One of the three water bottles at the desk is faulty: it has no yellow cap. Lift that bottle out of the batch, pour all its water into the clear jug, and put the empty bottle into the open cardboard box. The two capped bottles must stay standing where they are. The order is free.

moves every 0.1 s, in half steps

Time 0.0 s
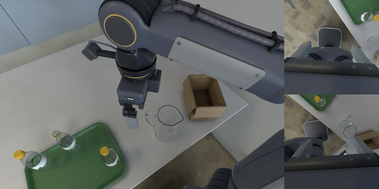C556 R496586301500600500521500598110e568543274 L466596222500600500521500598110e509542157

R502498498 L502498498
R500500498
R489506498497494503500
R472516496489484507500
R452528497482476512500
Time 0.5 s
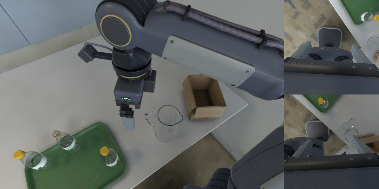C556 R492588301497600495514506599110e566543275 L466596222500600500521500598110e509542157

R431540495475468518500
R411550496471462525500
R396558495468458532500
R385564497468458538500
R377570499469462544500e423530558
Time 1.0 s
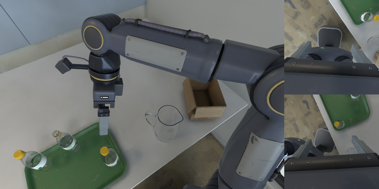C556 R466603301479591465475530592110e552546288 L466596222500600500521500598110e509542157

R372578504472468549500e418536555
R371584511479474552500e416544554
R377588520487482552500e417550552
R385596526493490549500e420556545 L503500497
R398600529500496543500e425558540
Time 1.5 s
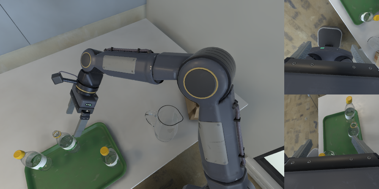C556 R434627306452570447446524580110e530558302 L466596222500600500521500598110e509542157

R411602532506500538500e431560532
R426598535511504532500e440558526
R442592534512506526500e449552520
R459580528512506518500e458544516
R472568523511506512500e467536509
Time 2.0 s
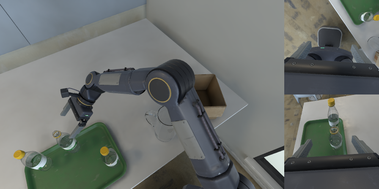C556 R418651315436562454444504583110e515573309 L466596222500600500521500598110e509542157

R483544514510504508500e479524505
R492524508
hold
hold
hold
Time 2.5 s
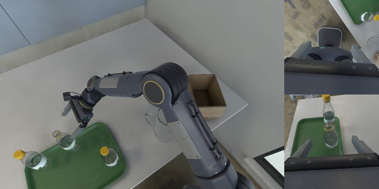C556 R416656317434562457445500584110e512576310 L466596222500600500521500598110e509542157

hold
hold
R503496495
R505494495
hold
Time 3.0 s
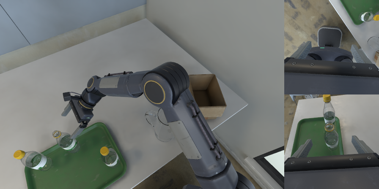C556 R416655316434562457445500584110e512576310 L466596222500600500521500598110e509542157

hold
hold
R494510493500500500492
R489524486
R479542478
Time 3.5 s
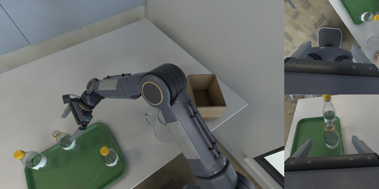C556 R415659315434562457445500584104e511577310 L466596222500600500521500598110e509542157

R474552475
R469560472500502500492
R467562471
R467554471500500502494
R471544474
